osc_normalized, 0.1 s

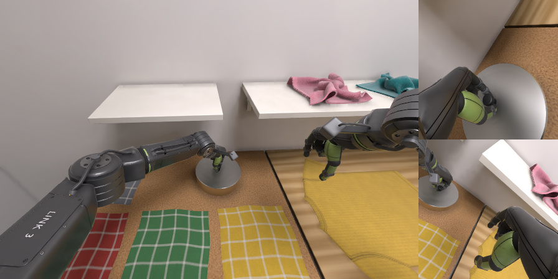R 404 -289 1102, 1 0 -100, 100 0 1, 42, tips 15 7 124, 15 86 126, 6 44 74, -10 40 66, -22 40 59. L 620 -71 869, -2 0 -100, -87 50 2, 5, tips 15 -31 124, 16 -58 124, 7 -45 62, -10 -43 56, -22 -42 51. Base. Head -3 38. Camera 110 -7 1421, 79 -4 -62, -5 -100 0

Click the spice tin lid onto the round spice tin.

[0.000, 0.000, 0.000, 0.000, 0.000, 0.000, 0.12, 0.000, 0.000, 0.000, 0.000, 0.000, 0.000, 0.000, 0.000, 0.000, 0.000, 0.000, 0.000, 0.000, 0.000, 0.000, 0.000, 0.000, 0.000, 0.000, 0.000, 0.000, 1.00, 0.000, 0.000, 0.000, 0.000, 0.000, 0.000, 0.000, 0.000, 0.000, 0.000, 0.000, 0.000, 0.000, 0.000, 0.000, 0.000, 0.000, 0.000, 0.000, 0.000]
